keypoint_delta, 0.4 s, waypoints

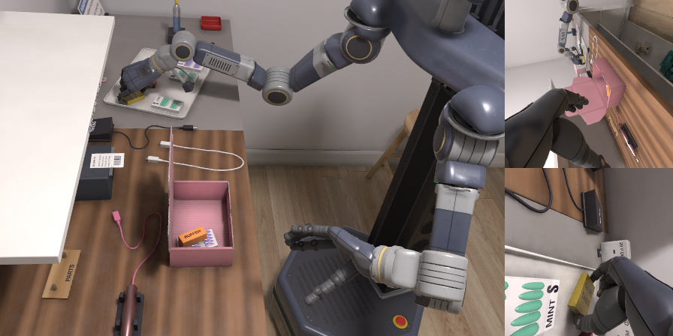R -277 887 1236, -38 82 43, -75 0 -66, 35, tips 15 12 124, 15 82 125, 7 43 71, -10 40 63, -21 39 57. L 159 720 516, -83 53 -15, 17 0 -98, 96, tips 15 12 123, 21 -106 124, 4 -106 125, -13 -107 122, -28 -104 102. Base. Camera 904, 7 68 73, 100 -10 0

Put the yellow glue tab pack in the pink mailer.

R523473468487499489511499509t501512499i501488499m500500495r500500496l500500497 L500500500 B500500500
